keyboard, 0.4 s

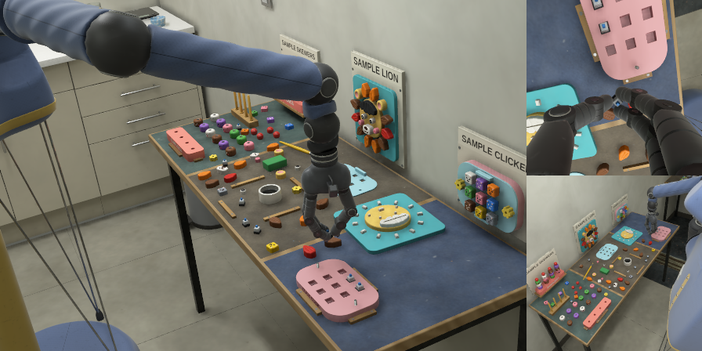R 59 848 1368, -1 100 1, -100 0 -8, 1, tips 0 -13 176, 15 11 178, -15 10 178. Base. Camera 1735, -5 45 89, 99 11 0

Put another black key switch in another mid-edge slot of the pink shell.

> d12 s103 e18 x1
